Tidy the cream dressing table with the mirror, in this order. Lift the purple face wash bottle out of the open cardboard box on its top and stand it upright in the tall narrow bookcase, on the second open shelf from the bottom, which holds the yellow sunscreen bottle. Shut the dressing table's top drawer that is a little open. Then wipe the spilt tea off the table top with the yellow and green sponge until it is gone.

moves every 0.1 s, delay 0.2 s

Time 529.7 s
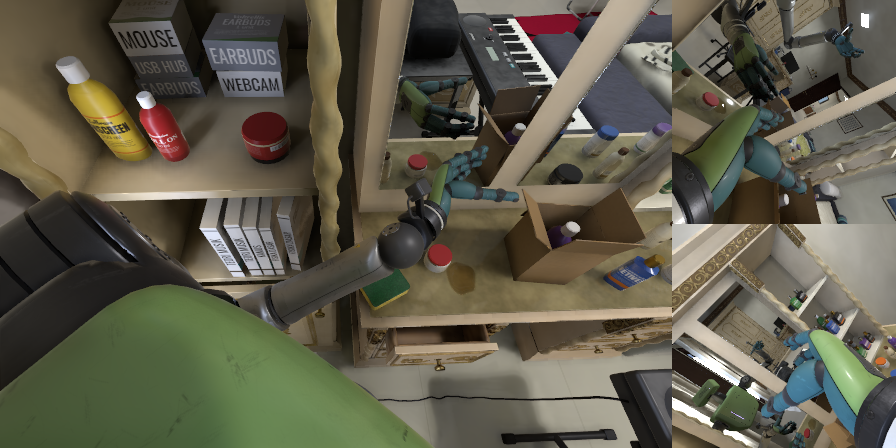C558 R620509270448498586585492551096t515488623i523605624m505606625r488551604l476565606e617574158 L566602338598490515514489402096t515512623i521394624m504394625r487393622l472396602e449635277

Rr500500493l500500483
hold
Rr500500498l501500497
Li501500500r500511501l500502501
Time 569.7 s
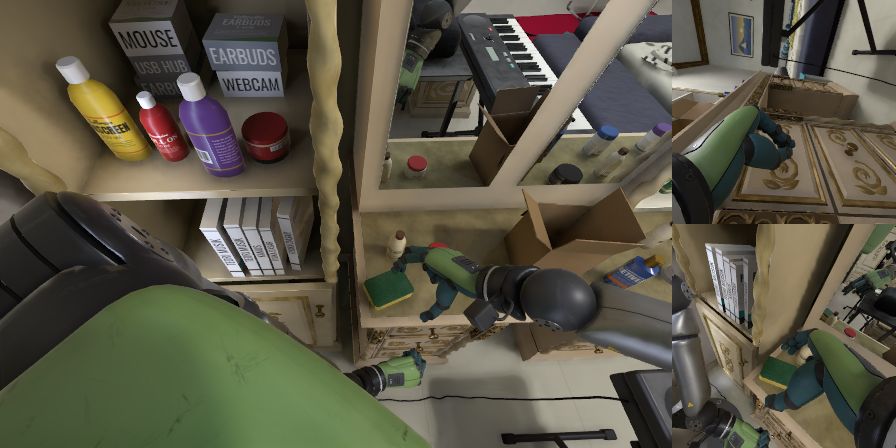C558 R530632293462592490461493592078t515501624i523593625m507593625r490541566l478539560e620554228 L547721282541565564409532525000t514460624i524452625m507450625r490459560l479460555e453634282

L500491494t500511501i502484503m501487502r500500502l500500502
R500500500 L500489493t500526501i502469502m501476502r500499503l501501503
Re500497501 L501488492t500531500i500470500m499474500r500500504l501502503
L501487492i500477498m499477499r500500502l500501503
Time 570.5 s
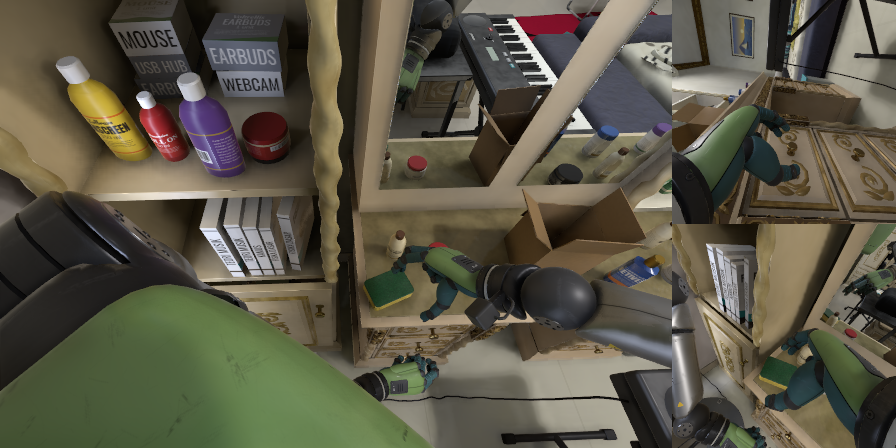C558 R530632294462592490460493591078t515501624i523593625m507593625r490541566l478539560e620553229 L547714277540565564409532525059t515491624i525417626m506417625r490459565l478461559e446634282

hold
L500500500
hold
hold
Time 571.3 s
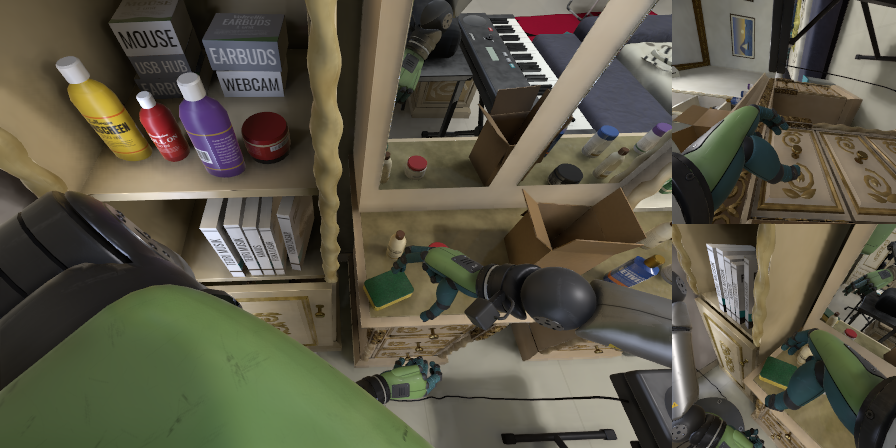C558 R530632294462592490460493591078t515501624i523593625m507593625r490541566l478539560e620553229 L548711276541565564409532525060t515490625i524416625m506416625r490460566l478461560e446634281

hold
hold
hold
hold
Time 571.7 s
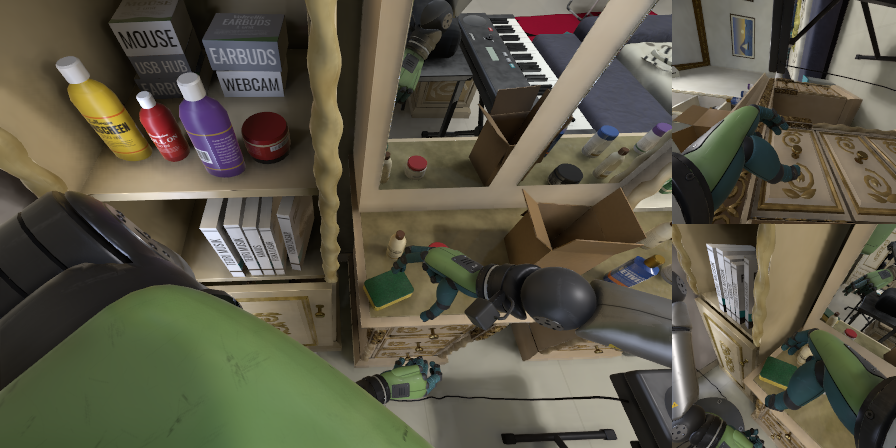C558 R530632294462592490460493591078t515501624i523593625m507593625r490541566l478539560e620553229 L548711276541565564409532525060t515490625i524416625m506416625r490460566l478461560e446634281

hold
hold
hold
hold
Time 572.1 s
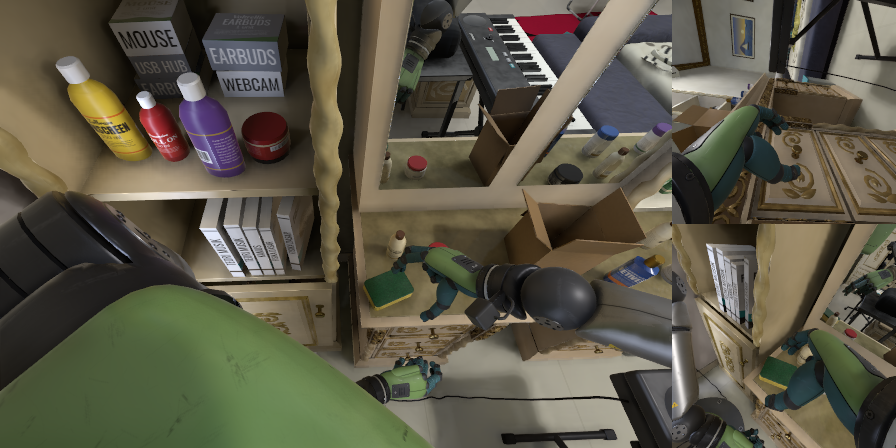C558 R530632294462592490460493591078t515501624i523593625m507593625r490541566l478539560e620553229 L548711276541565564409532525060t515490625i524416625m506416625r490460566l478461560e446634281

hold
hold
hold
hold
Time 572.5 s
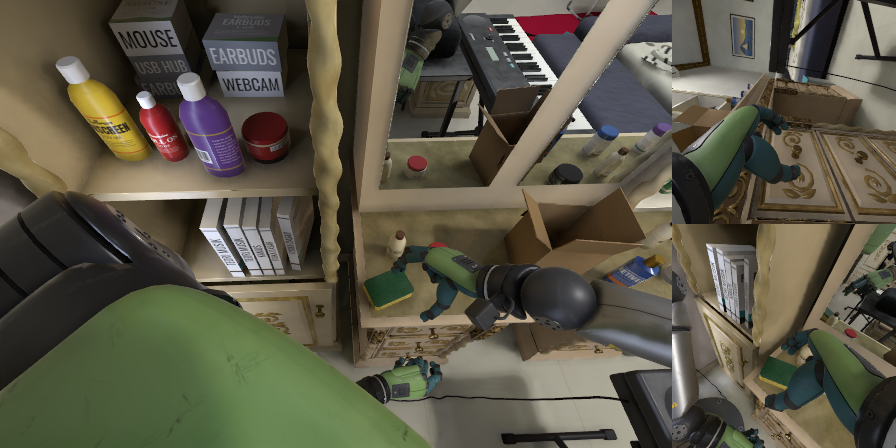C558 R530632294462592490460493591078t515501624i523593625m507593625r490541566l478539560e620553229 L548711276541565564409532525060t515490625i524416625m506416625r490460566l478461560e446634281

done
